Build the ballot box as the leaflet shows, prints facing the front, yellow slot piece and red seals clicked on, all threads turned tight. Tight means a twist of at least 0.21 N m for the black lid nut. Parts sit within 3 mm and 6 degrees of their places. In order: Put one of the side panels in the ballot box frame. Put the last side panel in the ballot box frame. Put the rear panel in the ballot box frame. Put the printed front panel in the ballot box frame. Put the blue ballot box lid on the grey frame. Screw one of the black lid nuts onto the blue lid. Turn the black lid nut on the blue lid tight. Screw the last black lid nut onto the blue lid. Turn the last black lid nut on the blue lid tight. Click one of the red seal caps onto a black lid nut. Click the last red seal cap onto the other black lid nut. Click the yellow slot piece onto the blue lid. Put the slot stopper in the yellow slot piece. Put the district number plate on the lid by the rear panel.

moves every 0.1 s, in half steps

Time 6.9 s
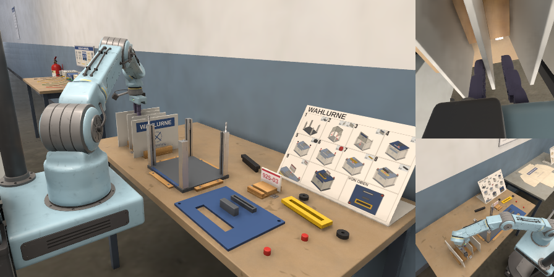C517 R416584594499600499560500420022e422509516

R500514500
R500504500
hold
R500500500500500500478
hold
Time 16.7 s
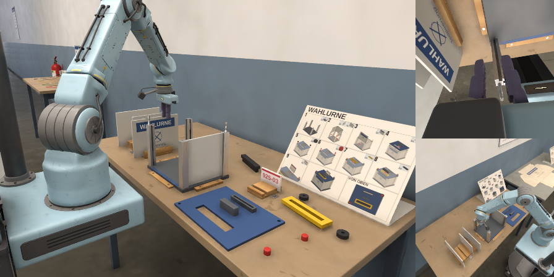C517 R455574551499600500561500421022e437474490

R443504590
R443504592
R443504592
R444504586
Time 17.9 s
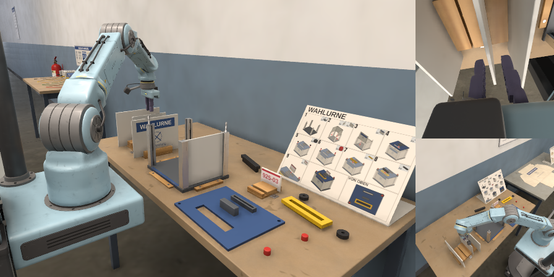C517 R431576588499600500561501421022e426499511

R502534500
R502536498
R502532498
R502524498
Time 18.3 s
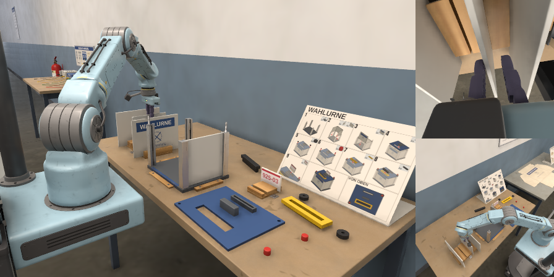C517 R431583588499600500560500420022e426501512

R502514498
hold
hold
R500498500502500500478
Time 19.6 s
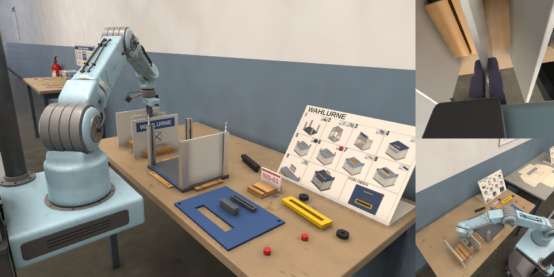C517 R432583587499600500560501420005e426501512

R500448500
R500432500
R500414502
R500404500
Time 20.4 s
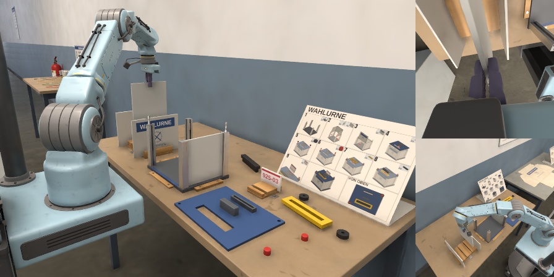C517 R433548585499600500561501420005e426488504

R541432444
R550448431
R554462426
R559468422
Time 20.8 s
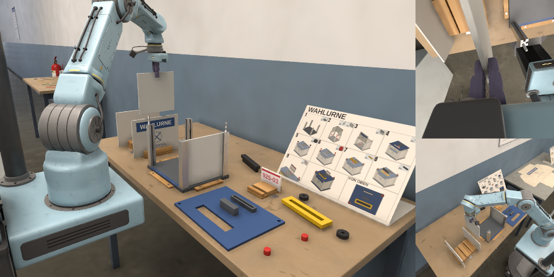C517 R444536571499600501560501420005e430474491

R559472420
R557474422
R552480431
R541492446
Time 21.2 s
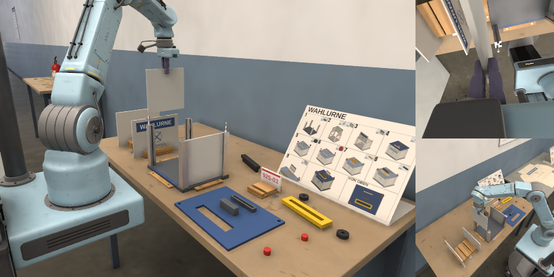C517 R457530555499600501561501420005e434464477

R526518464
R513542482
R505546495
R502536500
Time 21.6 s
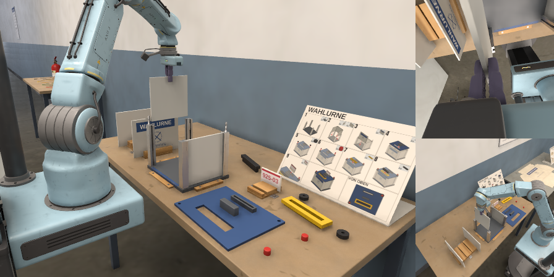C517 R461537550499600500561501420005e436463475

R500518500
hold
hold
hold
R498502502
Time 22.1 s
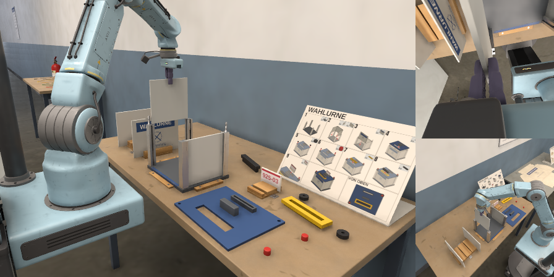C517 R461540550499600501560501420005e436464476

R497504504498498500500
R500510502
R500512500500500500500
R500508500
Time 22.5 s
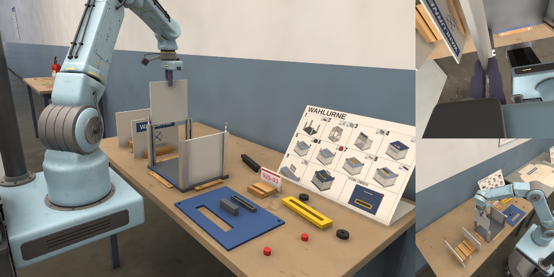C517 R461542550499600500561500421005e436464477

hold
R500500500
hold
R500502500
R500514500
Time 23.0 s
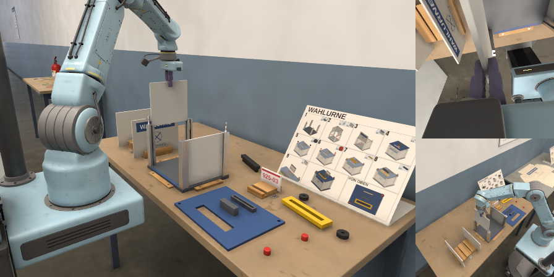C517 R460542550499600500561501421005e436464477

R500530500
R500554500
R500576500
R500588500
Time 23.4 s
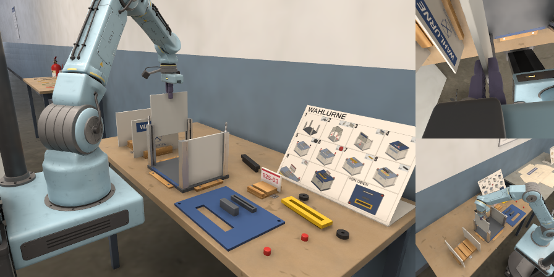C517 R461556550499600500561501421005e437467480

R500586500
R500586500
R500588500
R500576500
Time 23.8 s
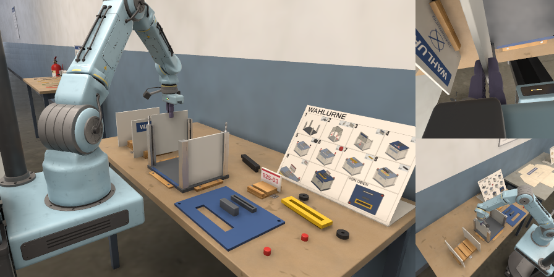C517 R461576550499600500561501421005e440474488

R500558500
R498538500
R500524500
R500510500
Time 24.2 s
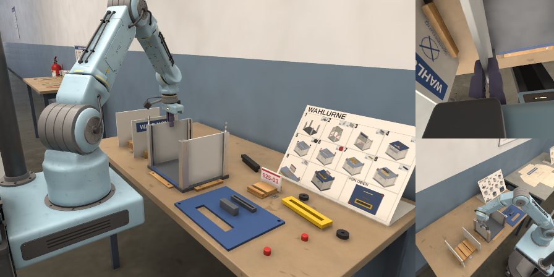C517 R461583550499600500561501421005e441478492

hold
hold
R500502500500500500510
R500502500500500500508
hold
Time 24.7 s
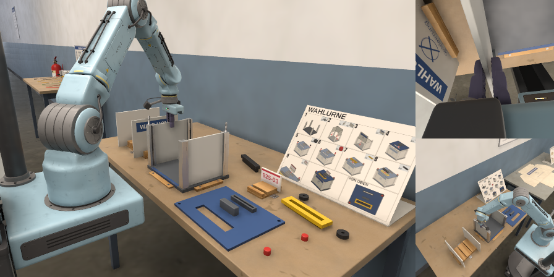C517 R461584550499600500561501421009e441478492

hold
hold
hold
R498486502
R495468505
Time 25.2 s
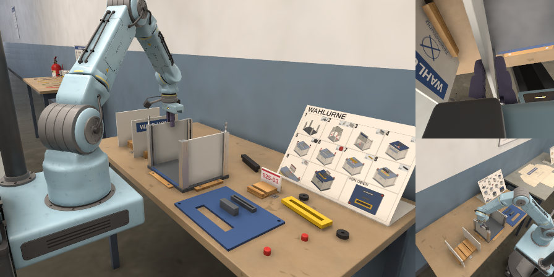C517 R460582550499600500561501421014e441477492

R495452505500500498500
R495446507503500496508
R480462521505500495500
R465482539505500495500
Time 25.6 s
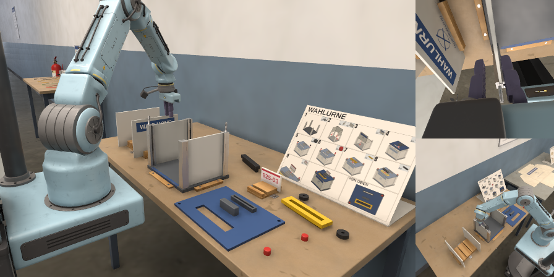C517 R457572554502600503561501421022e437473489

R448500559503500494500
R436504569505500493500
R429504576508500491500
R429504576508500491500
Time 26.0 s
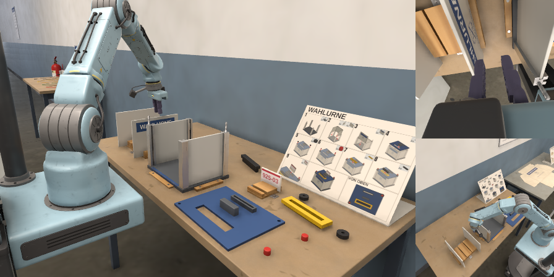C517 R443573569508599507561500421022e428479496

R431506574508500491500
R431504574508500491500
R431504574507500493500
R431504574505500493500
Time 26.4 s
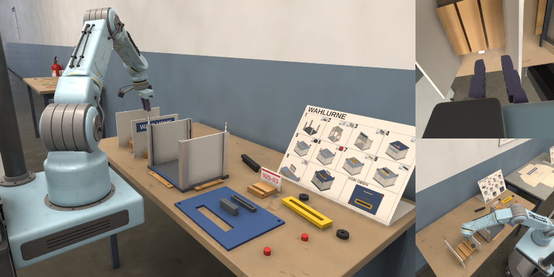C517 R427574585514598511561501420022e417488504

R429504574506500491500
R429504574508500491500
R434504568507500493500
R443504564507500493500
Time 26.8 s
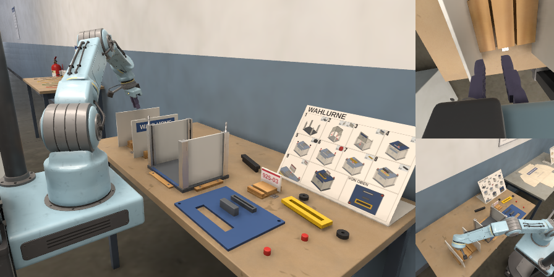C517 R413575600520597515560500420022e407503512

R456504550505500495500
R468504533505498497500
R485502518
hold
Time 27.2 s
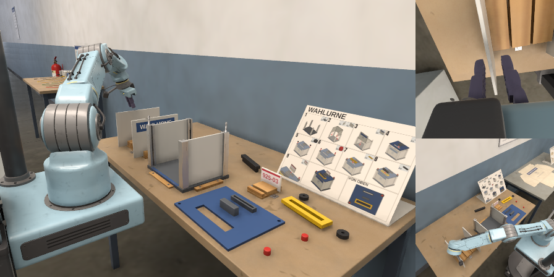C517 R407575607522596518561501421022e403515517

hold
R500512500
R500524502500502500500
R500534500
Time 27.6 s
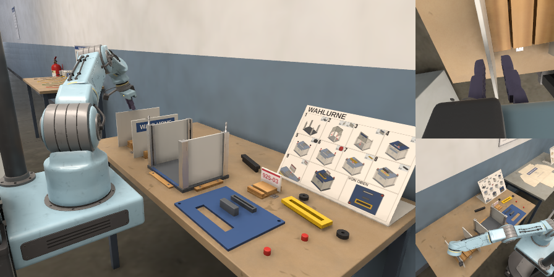C517 R407578607522596518561501420022e403516517

R500534498
R500530498
R502524498
R502514498
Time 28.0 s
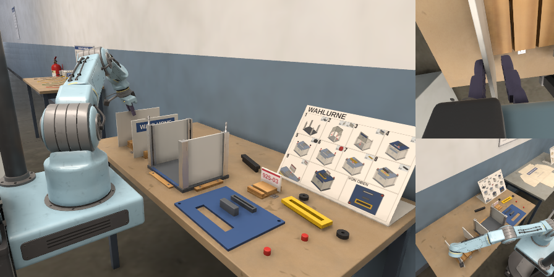C517 R407585606522596518560501420022e402518518

hold
hold
R500500500498500500478
hold
hold
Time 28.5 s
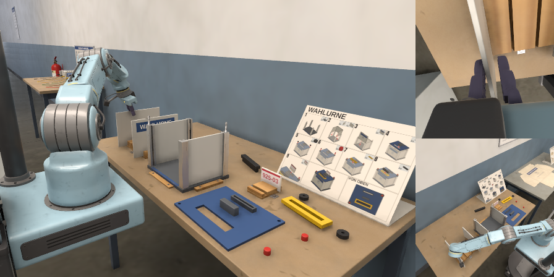C517 R407585606522596517560500420012e403519518

hold
hold
hold
hold
hold
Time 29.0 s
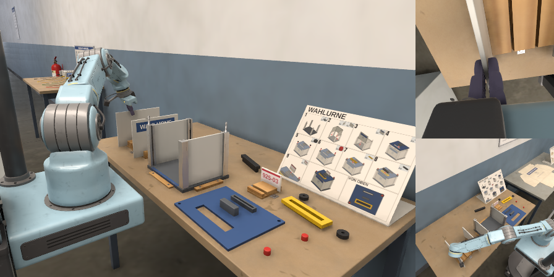C517 R407585606522596517560500420005e403519518

R500486500
R498468500
R496446497502494498500
R491430494502488498500
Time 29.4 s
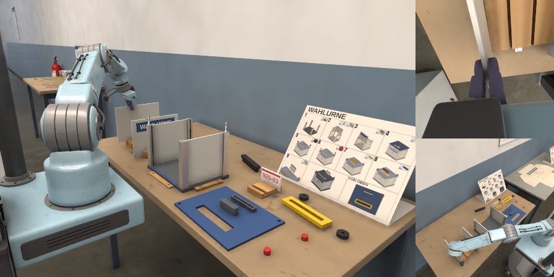C517 R407579606522596517562500421005e403515517

R483412491500482500500
R480402487500474500500
R482398483500470500500
R489400478500468500500
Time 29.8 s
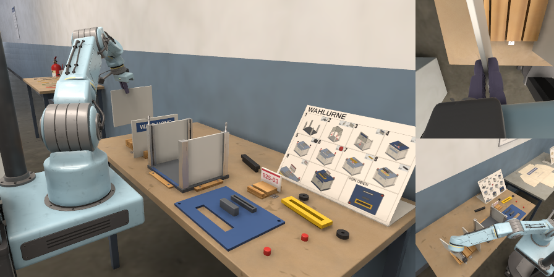C517 R403558603518596522575501434005e403502511

R511410469500466500500
R533422457500464500500
R555444446500464500500
R572468443500466500500
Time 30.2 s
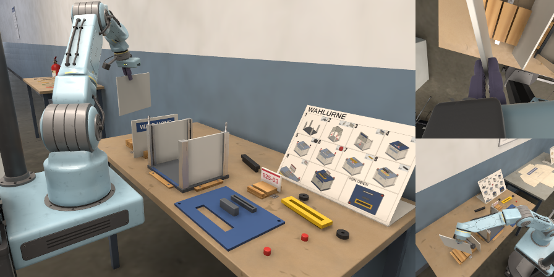C517 R409542594512596526590501457005e410484500

R582482442500470500500
R584488443500472500500
R584490443500472500500
R586490443500472500500
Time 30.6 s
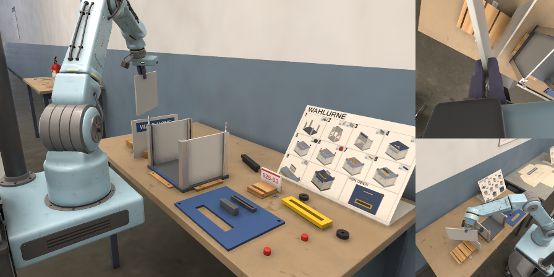C517 R428539582505596529598501479005e423471488

R586492443500472500500
R586492441500472500500
R584492443500472500500
R584490443500472500500
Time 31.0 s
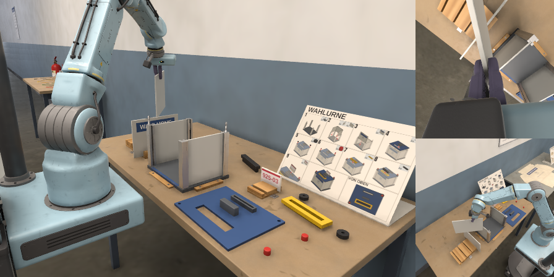C517 R449537568498596529600501503005e436464477

R584490443500470500500
R584492443500470500500
R584492443500472500500
R584492441500472500500e536494467
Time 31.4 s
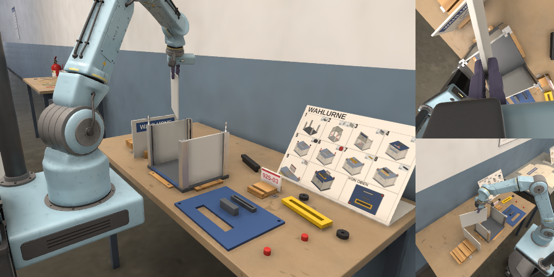C517 R465535557492596528597502523005e446462468

R584492441500472500500
R584490443500472500500
R586490443500472500500
R586492443500470500500
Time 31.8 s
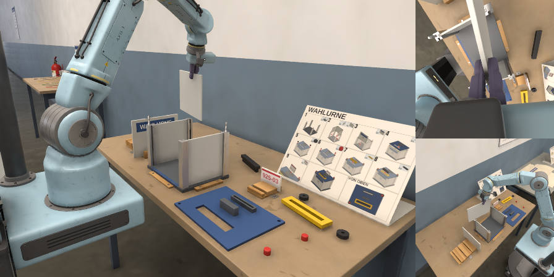C517 R487533543485595526589502546005e455461461

R582494444500472500500
R573496451500476500500
R552510464500482500500
R529524480500490500500
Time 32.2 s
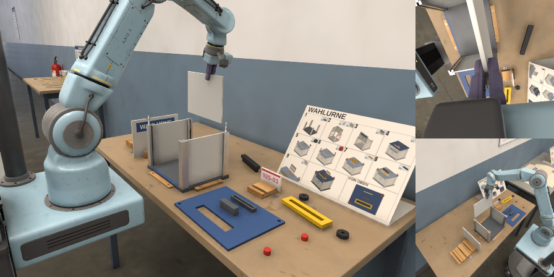C517 R501534533481595523580501560005e463464457

R511534492500496500500
R505532497
R500518500
hold
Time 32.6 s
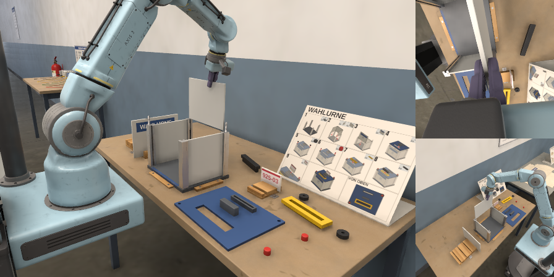C517 R502539533481595523580501561005e466465458

hold
hold
R500502498502498498500
R500504498
R500508498
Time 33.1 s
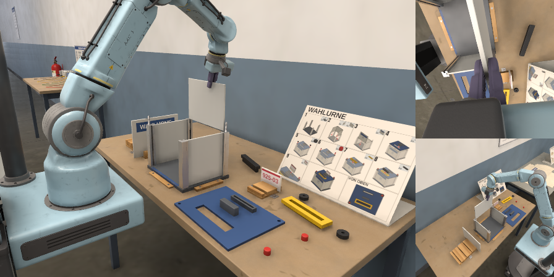C517 R502540533481595524579500561005e466465458

R500512500
R500508500
hold
hold
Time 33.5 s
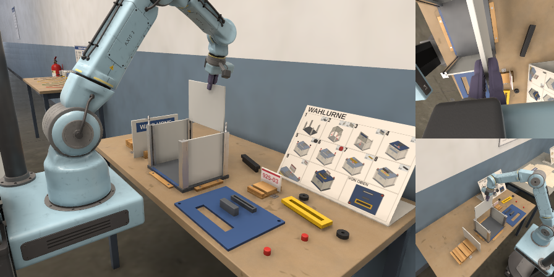C517 R502542533481595524579500561005e466465458

R500514500
R500532500
R500556500
R500576500
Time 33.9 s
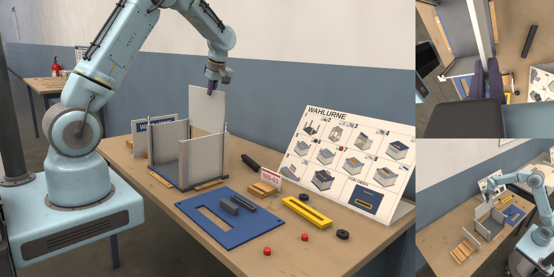C517 R502549533481595524579500561005e468467459

R500586500
R500588500
R500588498
R500586498
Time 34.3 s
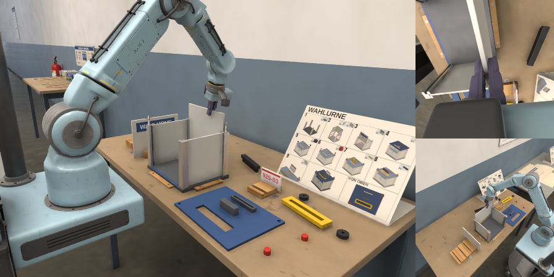C517 R502568533481595524579500561005e475473464

R500574500
R500558500
R500538500
R500522500
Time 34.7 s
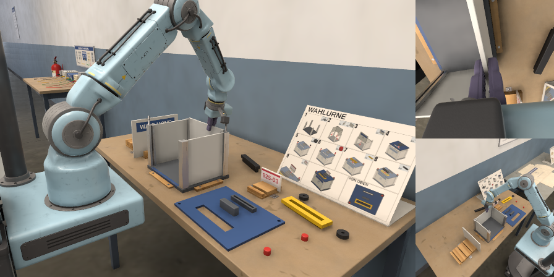C517 R502581533481595523579500561005e480479467

R498510500
hold
hold
R500502500
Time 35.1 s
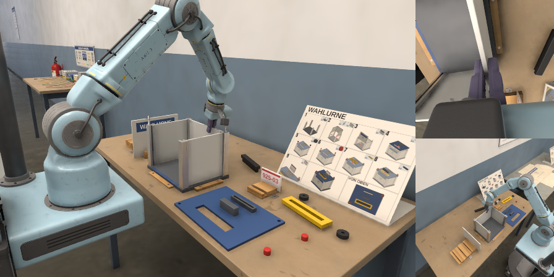C517 R502583533482595524579500561005e480480467

R500502500500500500510
R500502500500500500508
hold
hold
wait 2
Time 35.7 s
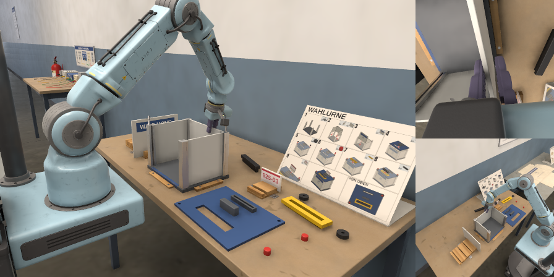C517 R502583533482595524579500561014e480480467

R498484498
R494466497500496500500
R492450499498484500500
R487446504496472497508
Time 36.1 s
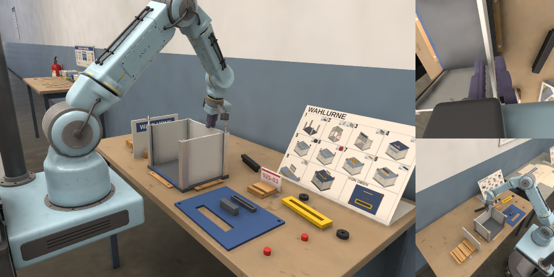C517 R501578532481595523577500563014e478477466

R468466521495462495500
R445488538493454493500e472500536
R427502553493446491500
R418504558494442489500
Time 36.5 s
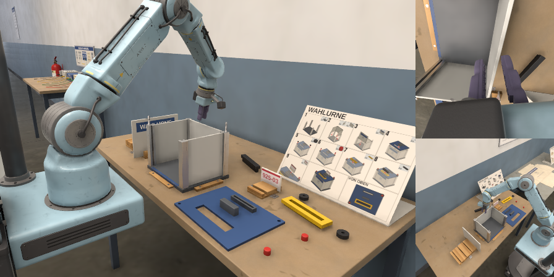C517 R489572540480597511549500587022e472476472

R415504561496440489500
R413506563498438489500
R415506561498440488500
R415504563500440488500
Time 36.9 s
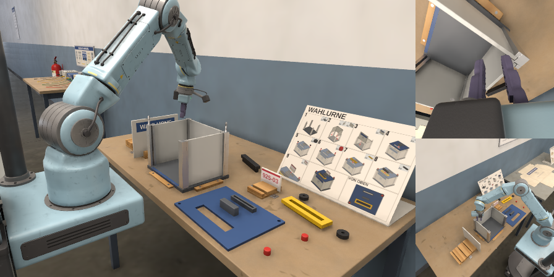C517 R471573553486599501505500600022e464480483

R413506565502438488500
R415506565502438488500
R415504563504440488500
R421504560504444490500
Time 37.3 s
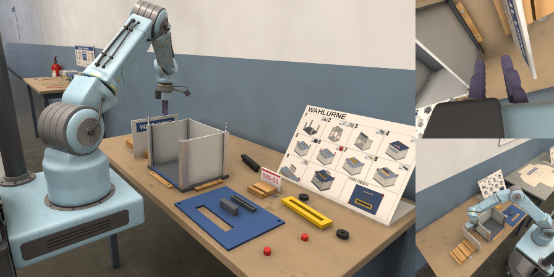C517 R454574565494600498464500593022e454486495

R442504545503458492500
R461502530503474496500
R482500513502488498500
R495500503
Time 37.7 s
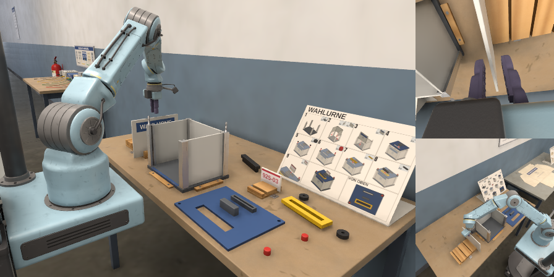C517 R442575574499600500440500580022e449489500

hold
hold
R502512500
R502524500500500502500
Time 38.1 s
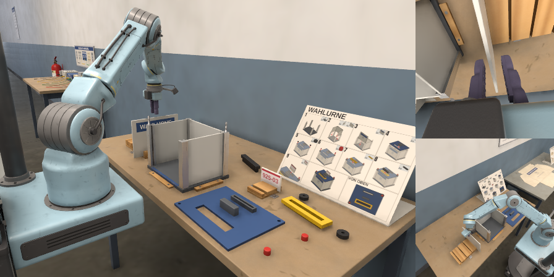C517 R442577574499600500439500579022e449490500

R502534502
R500534502
R498530502
R498524502
